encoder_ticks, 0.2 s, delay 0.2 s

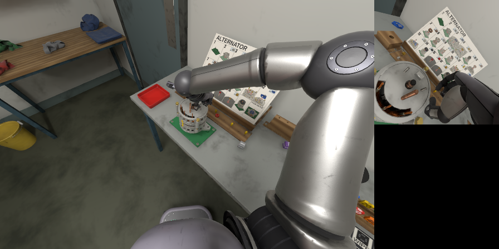R joints 137 20 42 106 -85 -75 122, 507 -106 194, 0 0 -100, 61 -79 0, 10, tips 14 23 90, 15 55 91, 5 36 62, -8 34 56. Torso joints 810. Base. Head -6 54. Camera 123 -8 613, 58 -6 -81, -10 -100 0
3607,2277,2528,3256,1076,1195,3438,10,14,23,90,15,55,91,5,36,62,-8,34,56,810,0,0,2048,1984,2667

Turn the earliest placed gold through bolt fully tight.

3624,2413,2510,3312,928,1391,3118,11,14,23,90,14,55,91,5,36,62,-8,34,56,810,0,0,2048,1985,2666
